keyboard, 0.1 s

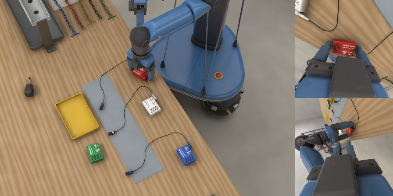R -42 1387 1125, -1 43 -90, -4 90 43, 21. L -38 1483 990, 0 100 0, -83 0 56, 82. Camera 1498, -1 86 51, 100 1 0

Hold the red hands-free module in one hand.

L> x40
